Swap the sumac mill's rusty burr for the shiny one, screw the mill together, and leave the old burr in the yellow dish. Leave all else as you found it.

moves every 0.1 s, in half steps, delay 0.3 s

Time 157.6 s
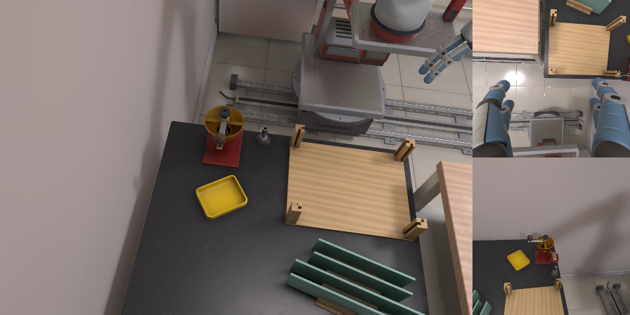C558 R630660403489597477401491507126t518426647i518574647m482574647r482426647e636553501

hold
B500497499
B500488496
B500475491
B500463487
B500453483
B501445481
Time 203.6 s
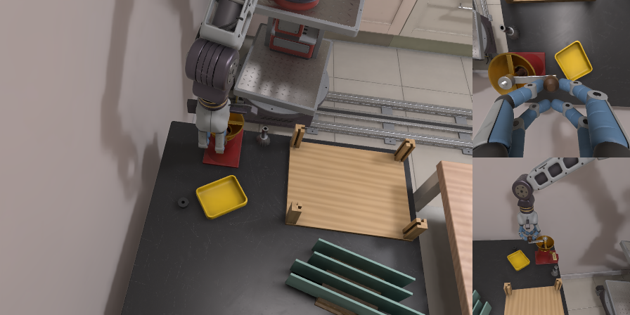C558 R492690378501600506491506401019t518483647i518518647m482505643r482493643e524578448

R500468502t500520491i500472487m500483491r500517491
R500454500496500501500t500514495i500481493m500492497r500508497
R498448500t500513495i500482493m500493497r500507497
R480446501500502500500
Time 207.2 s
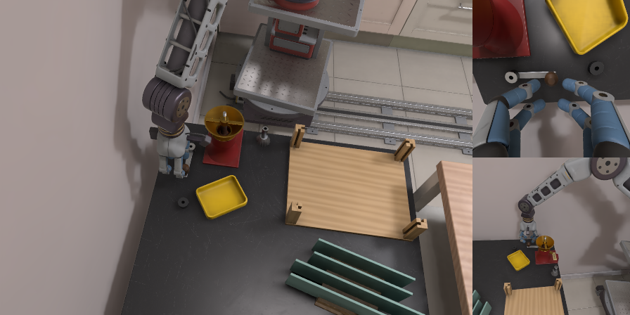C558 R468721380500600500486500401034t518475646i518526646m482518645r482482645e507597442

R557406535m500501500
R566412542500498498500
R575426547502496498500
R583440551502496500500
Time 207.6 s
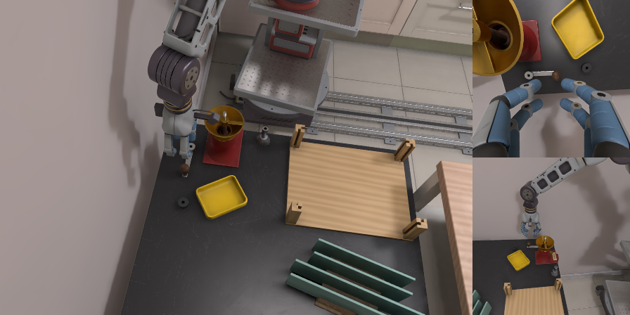C558 R475700383499600500484500401030t518477647i518523647m482522646r482478647e513582450

R575474547502496500500
R553520533500496500500
R528558516
R513566506
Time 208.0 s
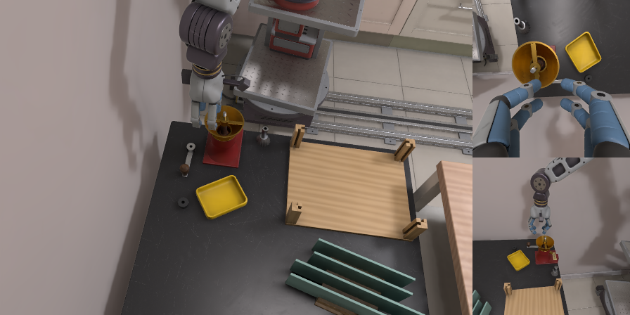C558 R491684393500600500486500401030t518477647i518523647m482523646r482477647e525565462

R502560502
R500544500
R498524500
R500510500
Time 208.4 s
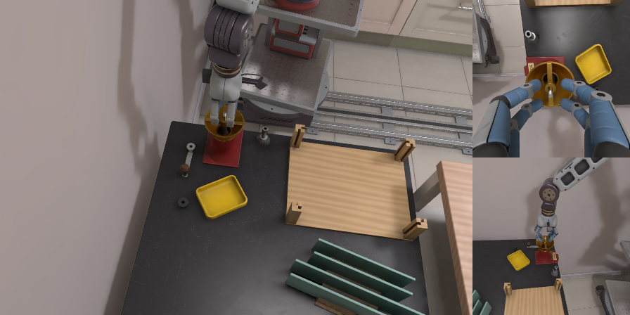C558 R499692397499600500488500401030t518477647i518523647m482523646r482477647e527565461

R500502500
hold
hold
hold
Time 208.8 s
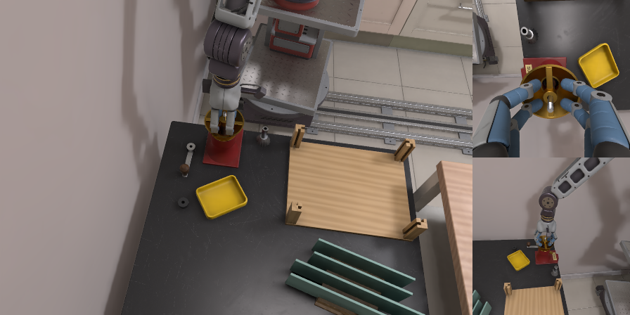C558 R499699397500600500488500401030t518477647i518523647m482523646r482477647e526568458

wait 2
Rt500503500i500497500m500497500r500504500
Rt500505500i500495500m500495500r500505500
Rt500505500r500506500
Rt500505500i500495500m500495500r500506500
Rt500505500i500495500m500495500r500506500
Rt500505500i500495500m500495500r500506500
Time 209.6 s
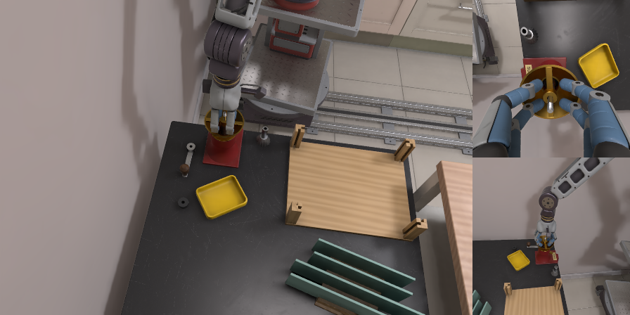C558 R499699397500600500488500401024t518481647i518520647m482520646r482481647e526568458

Rt500505500i500495500m500495500r500506500
Rt500505500i500495500m500495500r500506500
Rt500501500i500495500m500495500r500501499
Rt500499500i500495500m500495500r500500499
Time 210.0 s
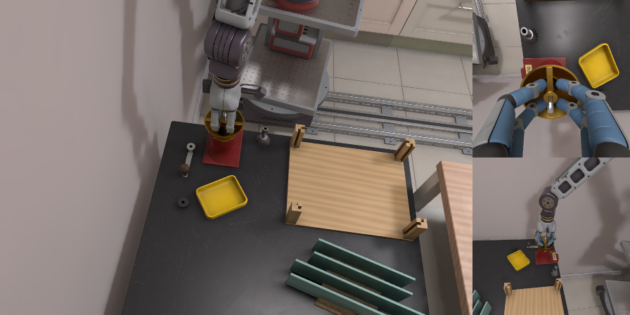C558 R499699397500600500488500401012t518486647i518515647m482515646r482487647e526568458

Rt500504499i500497499m500496499r500506498
Rt500509497i500492496m500491496r500514495
Rt500514494i500487493m500486493r500520492
Ri500484492m500484492r500520491
R500492498
R500476498r500518492
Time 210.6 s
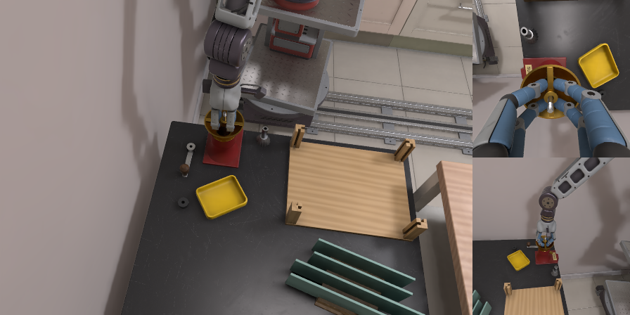C558 R499699397500600500488500401006t518489647i518511647m482511647r482489647e526568458

R500456498
R500438498
R500428498
R500426498
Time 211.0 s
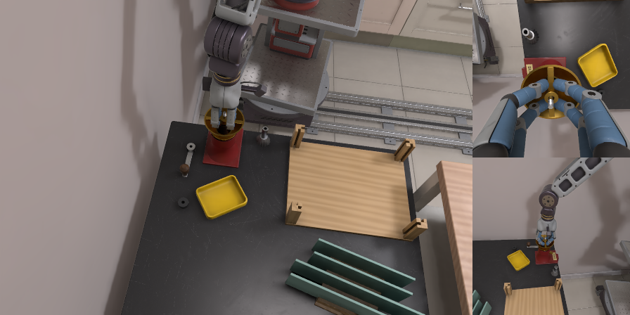C558 R499696397500600500488500401005t518490646i518511646m482511646r482490647e526567459

R507430495500498498500
R523436489
R545466478502496500500
R568514467502494500500
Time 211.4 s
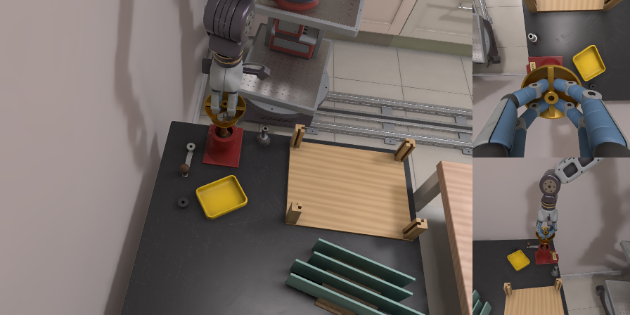C558 R498683397499600500487500401005t518490646i518511646m482511647r482490647e529561465

R578556461500494500500
R572576464500496500500
R561588472500498500500
R549598475
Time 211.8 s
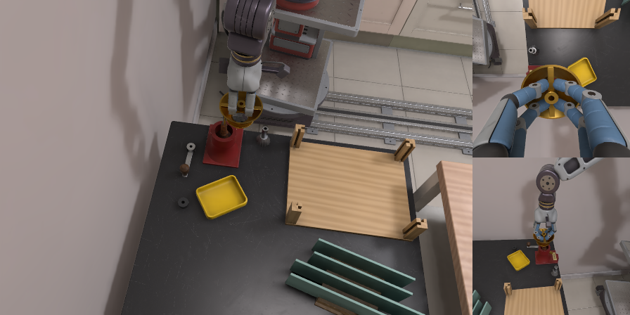C558 R510678391500600500491500400005t518490646i518511646m482511647r482490647e534560465

R540602481498502500500
R528604486498506500500
R517596492500506500500
R507584495500504500500
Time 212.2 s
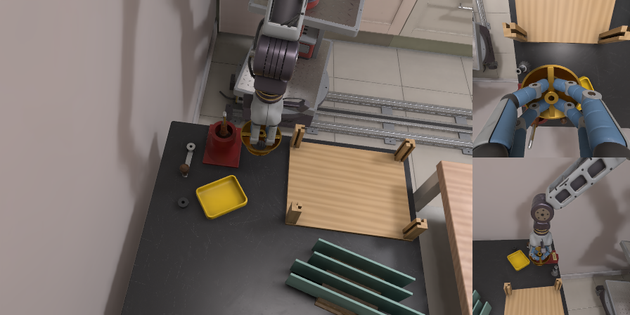C558 R521695385500600501492500400005t518490646i518511646m482511647r482490647e538569453

R504562499500504500500
R500540500
R500522500
hold
